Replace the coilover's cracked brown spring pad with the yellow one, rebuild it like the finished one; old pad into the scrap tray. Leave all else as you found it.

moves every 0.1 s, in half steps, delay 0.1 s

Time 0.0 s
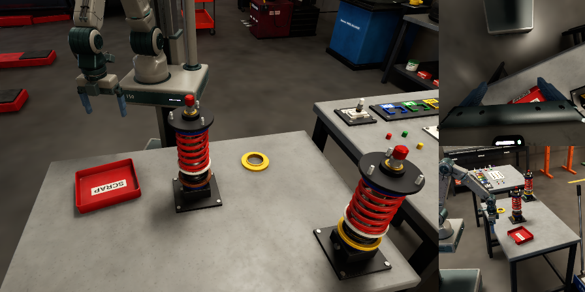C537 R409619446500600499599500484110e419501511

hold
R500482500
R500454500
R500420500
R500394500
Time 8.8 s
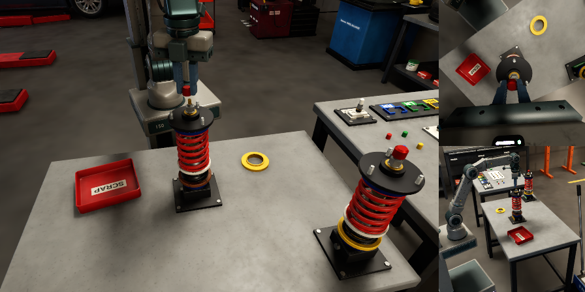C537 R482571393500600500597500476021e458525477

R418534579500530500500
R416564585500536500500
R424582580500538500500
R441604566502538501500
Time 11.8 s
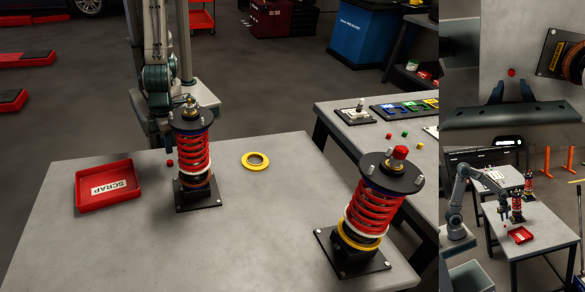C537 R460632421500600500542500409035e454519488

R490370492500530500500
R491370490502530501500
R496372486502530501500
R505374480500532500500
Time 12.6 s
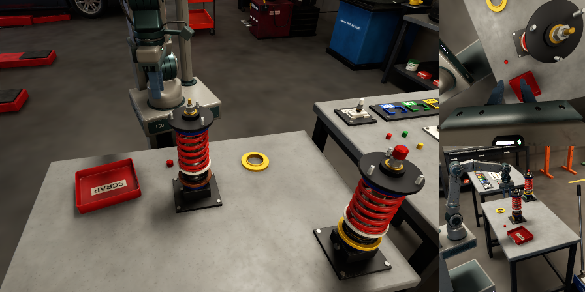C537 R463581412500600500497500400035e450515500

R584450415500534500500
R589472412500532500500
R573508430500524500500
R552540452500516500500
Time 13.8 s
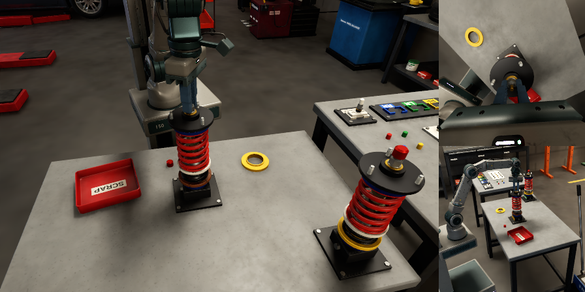C537 R484582391500600500469500405018e464526477

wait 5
R500496500500452500500
R500496500500406500500
R500496500500382500500
R500496500503380499500
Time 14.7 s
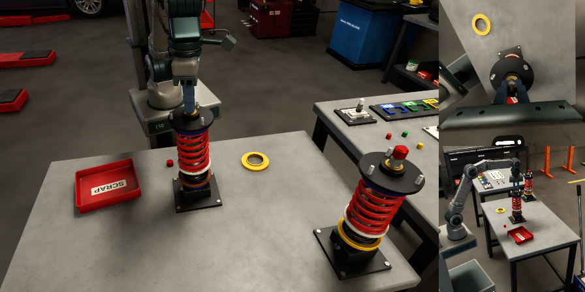C537 R484582391500600500509500400018e463526477

R500496500503378499500
R500496500500380500500
R499496502500380500500
R499496502503380499500
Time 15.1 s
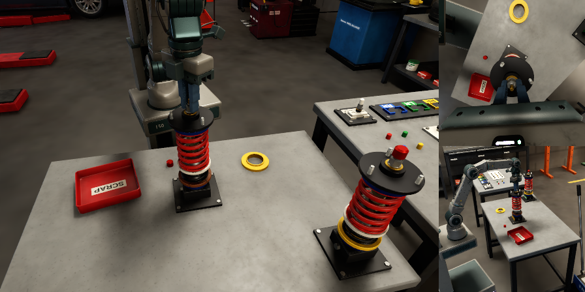C537 R484582391500600500581500441018e459526476

R499496502502380501500
R499496502502380501500
R499496502503380499500
R499496502502380501500
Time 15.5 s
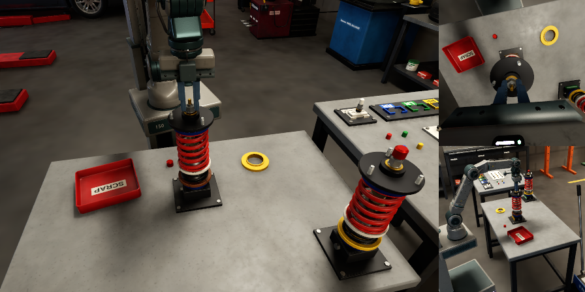C537 R484582391500600500597500522018e457526475

R499496502502380501500
R499496502502380501500
R499496502502380501500e478502490
R499496502503380499500
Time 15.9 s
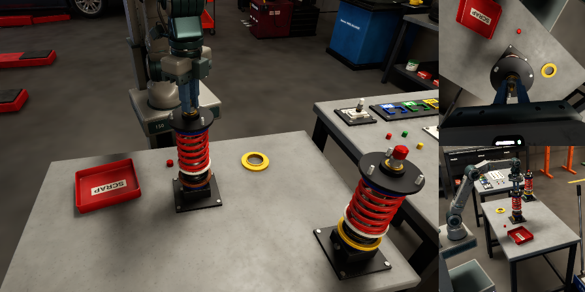C537 R484582391500600500548501588018e454526474

R499498502503380499500
R500498500502380501500
R500498500502380501500
R500498500503380499500
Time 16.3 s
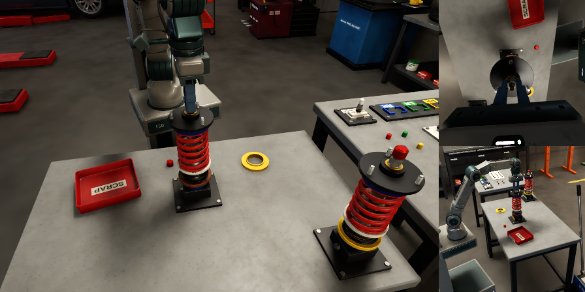C537 R484581391500600500466500594018e450526472

R500498500503380499500
R500498500503380499500
R500498500500380500500
R500498500500388500500
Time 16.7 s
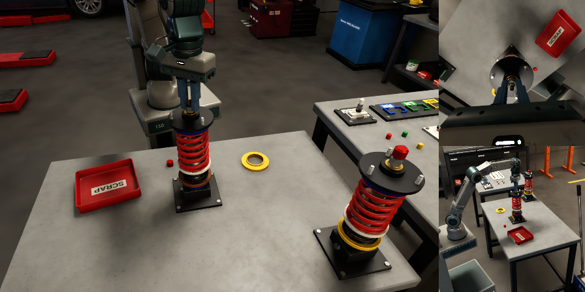C537 R484581391500600500407500536018e446527471

R500498500502426501500
R500498500500470500513
R500498500500496500500
R500498500500512500500
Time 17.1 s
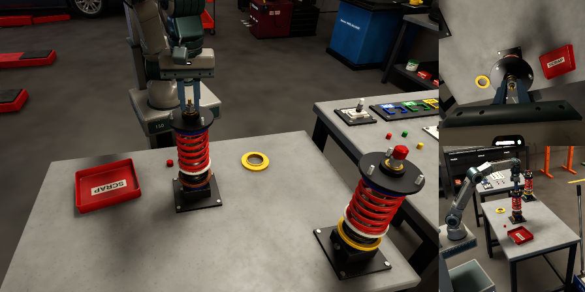C537 R484581391500600499400500494031e444528470

R502500501502552501500
R502500501500594500500
R500500500500618500500
R498500499498622499500
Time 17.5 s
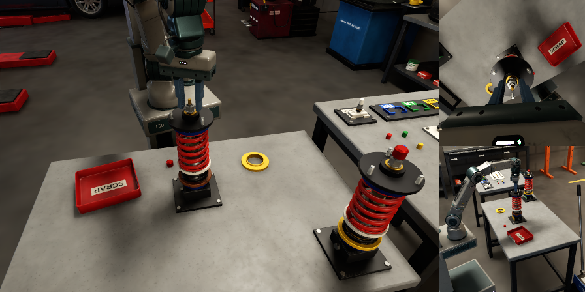C537 R484581391500600500407500537031e446527470

R498500499499624502500
R499498502499624502500
R500500500500624500500
R500500500498622499500
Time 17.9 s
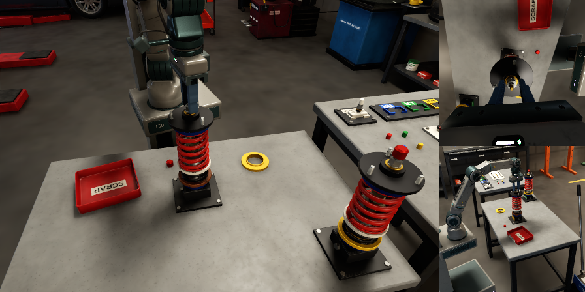C537 R484581391500600500469500595031e449526472

R500500500499622502500
R500498500499622502500
R500500500500624500500
R498500499498624499500
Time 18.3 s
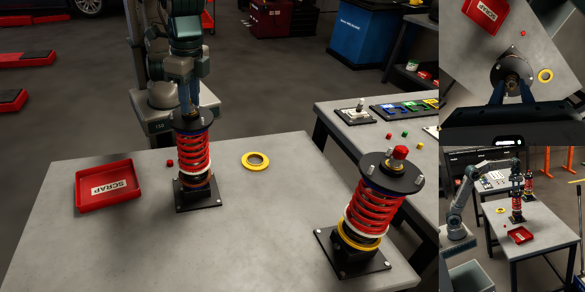C537 R484581391500600500552500585031e453526473

R500500500500622500500
R500500500499622502500
R500500500499622502500
R499500502500624500500
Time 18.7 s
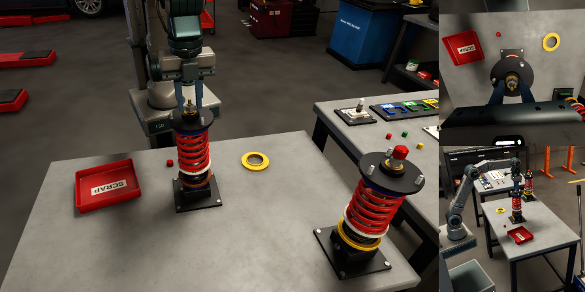C537 R484581391499600500599501515031e456526475

R499498502498624499500
R498500499500624500500
R500500500499622502500
R500500500500622500500
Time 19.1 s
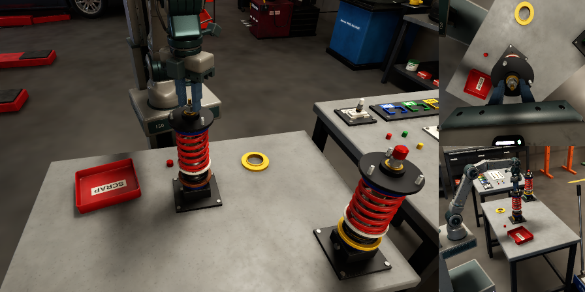C537 R484581391500600500575500434031e459526476

R500500500497622501500
R500500500498624499500
R500500500500624500500
R500500500500614500500
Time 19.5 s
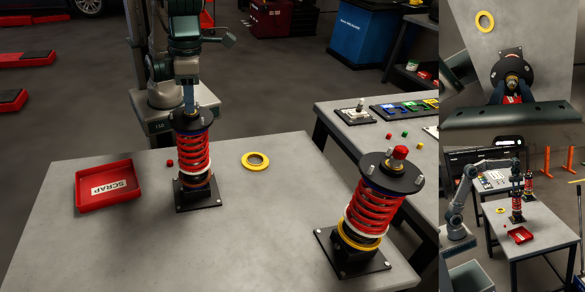C537 R484581391500600500498500400031e463526477

R500500500499574502500
R500500500500530500469
hold
hold
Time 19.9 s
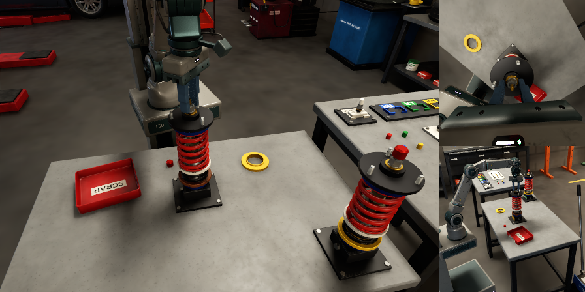C537 R484581391500600500455500411019e465526477

hold
hold
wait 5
R500500500500452500500
R500500500500404500500
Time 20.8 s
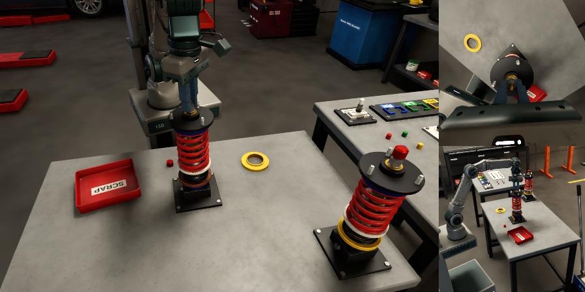C537 R484581391500600500457500410018e465526477

R500500500500378500500e477498494
R500500500500376500500
R500500500501376498500
R499500502503378499500
